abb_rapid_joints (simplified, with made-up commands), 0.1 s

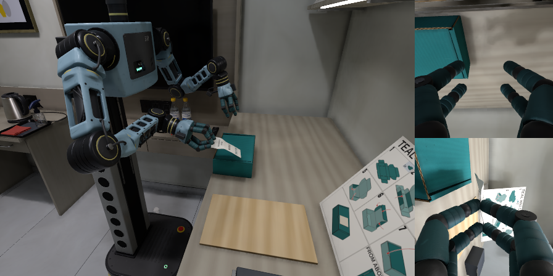R joints 24 40 -90 127 132 89 -88, 390 -86 1007, 95 0 -31, 31 0 95, 0, tips 19 -10 129, 19 2 127, -19 4 128, -19 -8 129. L joints 4 27 -15 130 22 -105 -64, 425 215 1011, 34 -2 -94, 5 100 0, 50, tips 19 33 131, 19 -33 131, -19 -33 131, -19 33 131. Torso joints 833. Base. Camera 546 -779 1389, -21 86 -46, 97 23 -2
T_ROB_R: MoveAbsJ [24.3,39.5,-90.4,127.4,132.2,88.8,-88.1], v10, fine, tool0;
T_ROB_R: g_MoveTo 0.0;
T_ROB_R: Set_thumb [19.0,-10.4,128.6];
T_ROB_R: Set_index [18.6,1.9,126.9];
T_ROB_R: Set_middle [-18.6,4.4,128.0];
T_ROB_R: Set_ring [-18.6,-8.3,128.8];
T_ROB_L: MoveAbsJ [3.9,26.6,-14.6,130.0,21.9,-105.0,-63.8], v10, fine, tool0;
T_ROB_L: g_MoveTo 49.5;
T_ROB_L: Set_thumb [18.5,33.0,131.0];
T_ROB_L: Set_index [18.6,-32.7,130.8];
T_ROB_L: Set_middle [-18.6,-33.0,130.8];
T_ROB_L: Set_ring [-18.6,32.6,131.0];
Set_torso [833.2];
Set_base [0.0,0.0,0.0];

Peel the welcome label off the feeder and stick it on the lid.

T_ROB_R: MoveAbsJ [24.4,39.3,-90.3,127.2,132.2,88.8,-88.1], v10, fine, tool0;
T_ROB_R: Set_thumb [18.8,-6.5,127.1];
T_ROB_R: Set_index [19.6,-5.0,122.9];
T_ROB_R: Set_middle [-17.6,-4.7,122.9];
T_ROB_R: Set_ring [-17.6,-1.5,126.5];
T_ROB_L: MoveAbsJ [4.0,26.5,-14.8,129.9,21.8,-105.0,-63.8], v10, fine, tool0;
T_ROB_L: g_MoveTo 48.0;
T_ROB_L: Set_thumb [18.5,30.6,131.0];
T_ROB_L: Set_index [18.6,-30.3,130.9];
T_ROB_L: Set_middle [-18.6,-30.6,130.9];
T_ROB_L: Set_ring [-18.6,30.2,131.0];
Set_base [-0.1,0.0,0.0];
